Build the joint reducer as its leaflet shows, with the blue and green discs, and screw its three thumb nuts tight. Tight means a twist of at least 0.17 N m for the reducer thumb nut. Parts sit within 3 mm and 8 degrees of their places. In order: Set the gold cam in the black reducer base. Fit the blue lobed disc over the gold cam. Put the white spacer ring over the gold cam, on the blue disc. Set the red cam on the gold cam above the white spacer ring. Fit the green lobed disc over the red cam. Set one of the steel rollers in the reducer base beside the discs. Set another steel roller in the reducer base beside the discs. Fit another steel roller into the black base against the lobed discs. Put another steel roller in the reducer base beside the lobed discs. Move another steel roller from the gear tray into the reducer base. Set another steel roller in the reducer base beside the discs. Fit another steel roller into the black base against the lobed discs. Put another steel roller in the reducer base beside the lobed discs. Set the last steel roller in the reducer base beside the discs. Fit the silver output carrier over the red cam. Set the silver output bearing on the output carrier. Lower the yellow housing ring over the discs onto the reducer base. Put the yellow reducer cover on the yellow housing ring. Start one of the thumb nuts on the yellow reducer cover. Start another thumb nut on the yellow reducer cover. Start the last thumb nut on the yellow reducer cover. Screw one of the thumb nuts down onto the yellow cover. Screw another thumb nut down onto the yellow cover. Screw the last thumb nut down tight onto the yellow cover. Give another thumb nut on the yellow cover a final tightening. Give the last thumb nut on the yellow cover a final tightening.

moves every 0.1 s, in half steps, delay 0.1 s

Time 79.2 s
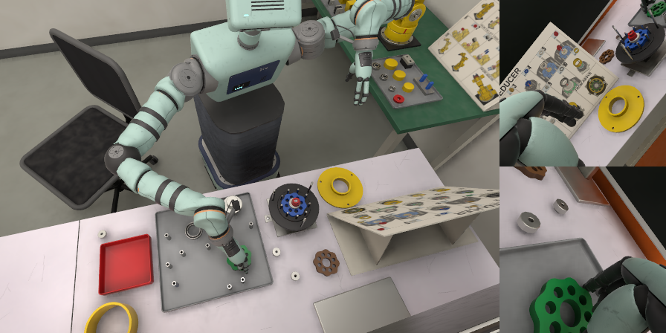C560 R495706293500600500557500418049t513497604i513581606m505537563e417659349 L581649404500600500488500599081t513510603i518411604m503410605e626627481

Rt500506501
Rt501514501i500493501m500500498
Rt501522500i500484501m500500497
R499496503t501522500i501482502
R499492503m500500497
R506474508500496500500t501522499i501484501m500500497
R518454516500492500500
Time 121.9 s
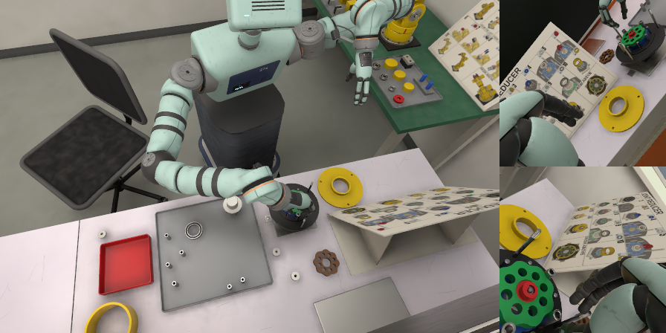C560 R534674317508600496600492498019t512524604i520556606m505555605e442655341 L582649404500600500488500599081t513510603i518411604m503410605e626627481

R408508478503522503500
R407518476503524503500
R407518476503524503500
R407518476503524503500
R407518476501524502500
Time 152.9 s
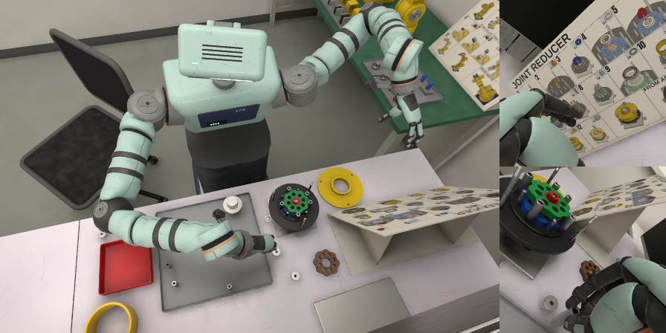C560 R513686296503600501599496515001t512532604i521548605m505543604e420660310 L603649365500600500444500583081t513510603i518411604m503410605e597625456

R534470549498464496500m500498499
R534470549498464496500
R534470549501464497500
R534470549501464497500
R534470549498464496500
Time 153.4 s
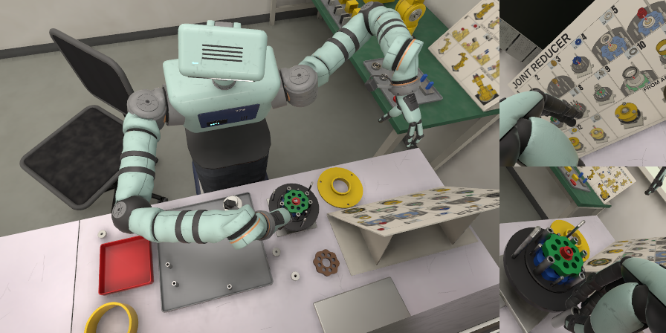C560 R523678310506600503588494548000t512532604i521548605m505543604e433658309 L603649365500600500444500583081t513510603i518411604m503410605e597625456

R532472549498466496500t502510496i497491496
R525484539498472496500
R518498527498480496500
R506502515499490498500
hold
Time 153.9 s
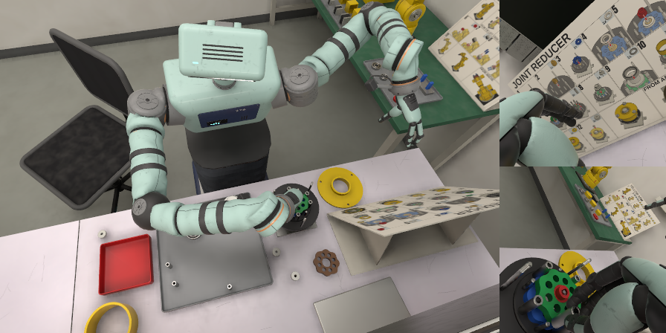C560 R531675320508600503572492569000t513532603i520548605m505542604e445656311 L603649365500600500444500583081t513510603i518411604m503410605e597625456

hold
hold
R499504498504500505500m500499500
R498512496508500509500
R497510499507500506500
R498504501
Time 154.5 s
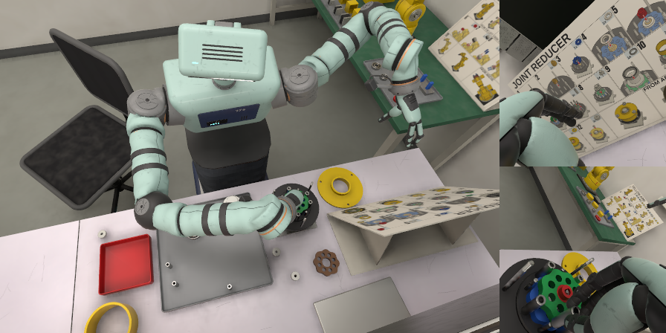C560 R531676319504600506572492569000t513532603i520548605m505543604e446656311 L603649365500600500444500583081t513510603i518411604m503410605e597625456

hold
R499498503
R499500503
R499502503
R496508502
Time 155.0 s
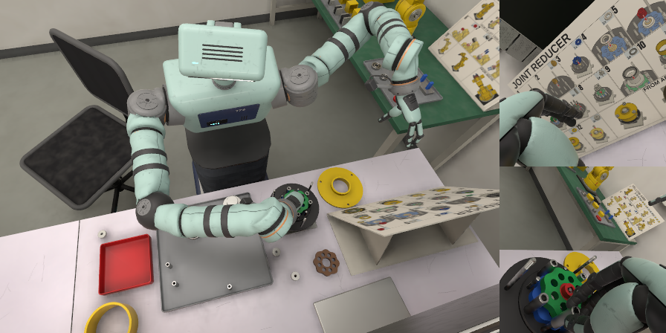C560 R531678319504600507572492569000t513533603i520548605m505543604e447657311 L603649365500600500444500583081t513510603i518411604m503410605e597625456

R496514502
R498516501
R498514501
R496508502i498489496
hold
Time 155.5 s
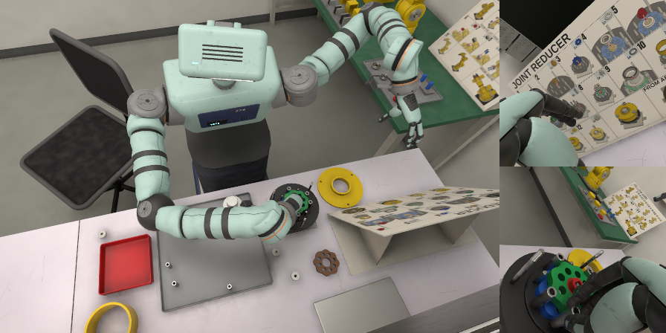C560 R531682319504600507572492569000t513533603i520548605m505543604e446660311 L603649365500600500444500583081t513510603i518411604m503410605e597625456

hold
hold
R498496501500498500500t501505499i498495499m500499500
Rt501500500i500501500m500499500
Rt500499500m500501500
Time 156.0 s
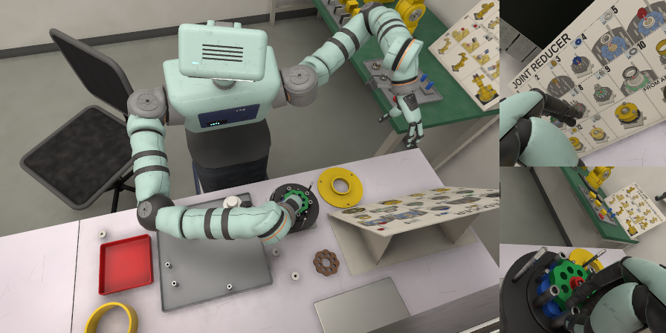C560 R531682319504600508572492569000t513532603i521548605m505543605e446660311 L603649365500600500444500583081t513510603i518411604m503410605e597625456

Rt500499500i500501500m500502500
Rt500498500i500502500m500503500
Rt500497500i500503500m500504500
Rt500494500i500506499m500511500
R496492502500502500500t500494500i499504499
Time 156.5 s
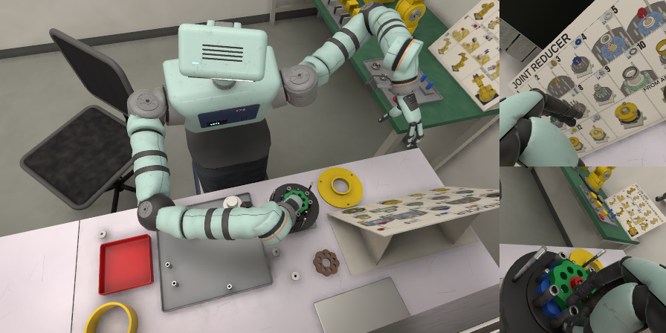C560 R531682319504600508571492570006t513529604i522551606m505545604e446660311 L603649365500600500444500583081t513510603i518411604m503410605e597625456

R491474495500506500500m500507501
R483462485498510501500
R470476469499520503500t500499501i499500501
R457498455499532503500
R450510449499536503500
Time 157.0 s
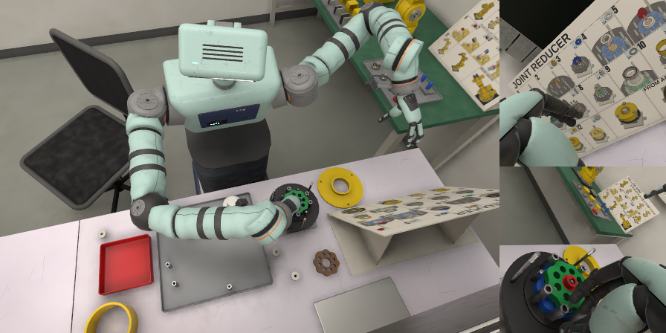C560 R527677315503600507578493563019t513524604i521555605m505555605e442656310 L603649365500600500444500583081t513510603i518411604m503410605e597625456

R450512448499534503500
R450512448499534503500
R450512449499536503500
R450510449497536503500
R450512448497534503500
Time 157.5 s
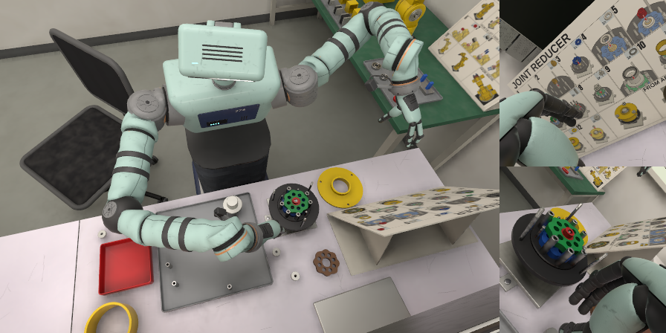C560 R514681301503600505594496533019t513523605i520555606m505555605e425658309 L603649365500600500444500583081t513510603i518411604m503410605e597625456

R450512448499534503500
R450512449499534503500
R452510449496536502500
R451512447496536502500
R450512448498534501500
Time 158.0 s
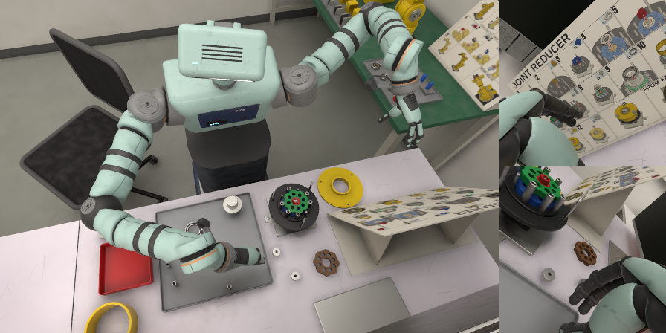C560 R501685286501600502600499500019t513523605i520555606m505555605e412658311 L603649365500600500444500583081t513510603i518411604m503410605e597625456

R453512450498534501500
R463518464496526502500
R475520478496516502500
R489512489498508501500
hold
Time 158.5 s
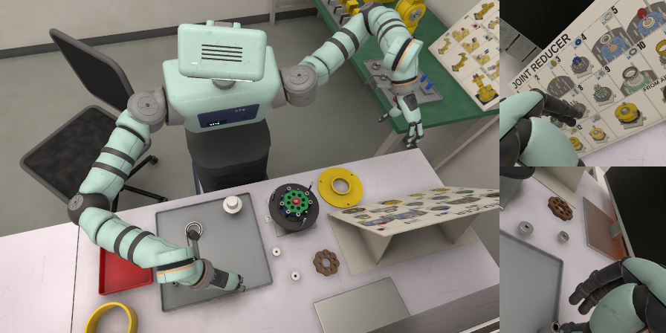C560 R490691274500600500596500474019t513523605i520555606m505555605e405659313 L603649365500600500444500583081t513510603i518411604m503410605e597625456

R499498503
hold
R498500501t500498500i500502500m500502500
R498516501
R499534503m500502500
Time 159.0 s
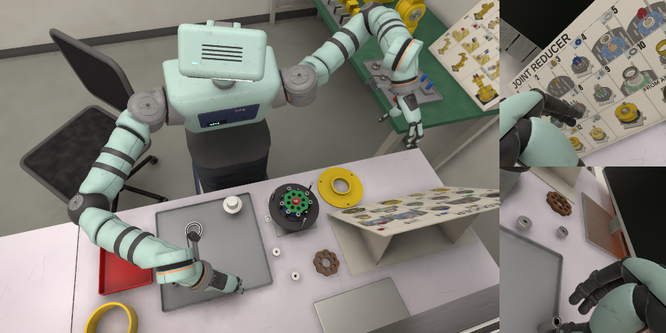C560 R490692273500600500596500473019t513523605i520555606m505555605e404660314 L603649365500600500444500583081t513510603i518411604m503410605e597625456

R499536503
R499530503500500500500
R499516503
hold
hold
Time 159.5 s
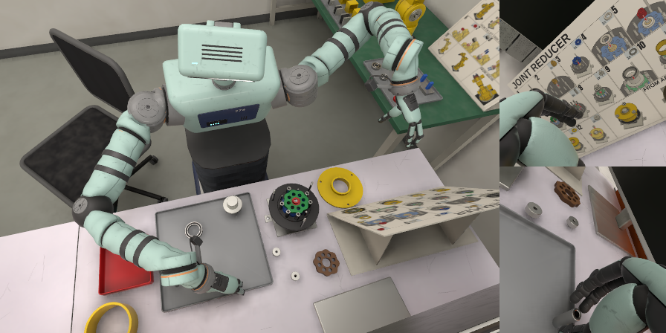C560 R490700274500600500596500473023t512521605i520557606m505557605e404665314 L603649365500600500444500583081t513510603i518411604m503410605e597625456

Rt500505500i500496500m500497500
R498498501t500507500i500493500m500495500
Rm500495500
Rt500506500i500493500m500495500
Rt500506500i500493500m500495500
Rt500506500i500493500m500495500
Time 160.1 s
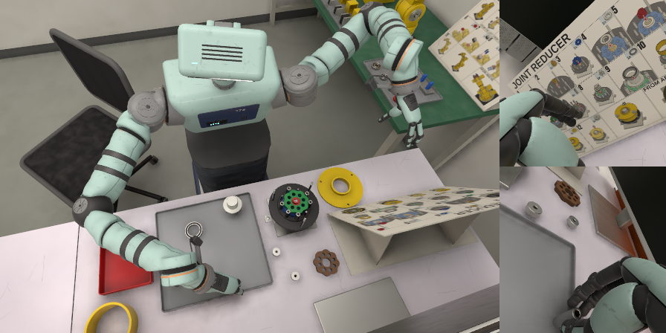C560 R490700274500600500596500473010t513528605i520550606m505552606e404665314 L603649365500600500444500583081t513510603i518411604m503410605e597625456

Ri500493499m500494500
Rt500504498i499496498m500498499
R498496501t501510497i498495498m500497498
R499492503t502515494i498494497m500495496
R507476510t502516494i498493497m500494497
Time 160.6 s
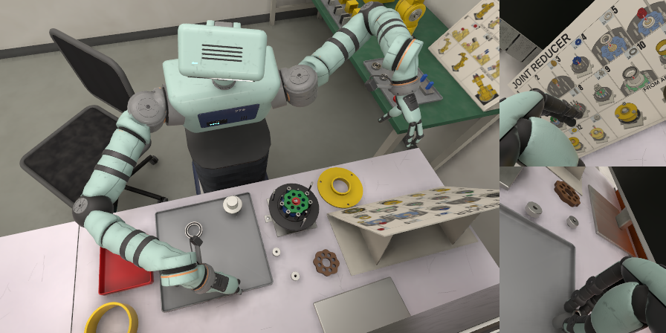C560 R490700274500600500596500473003t512531605i521545606m505548606e404665314 L603649365500600500444500583081t513510603i518411604m503410605e597625456

R518458521i498492497m500493497
R540452537499500498500m500491496
R558450554
R566450563497500497500
R569450564
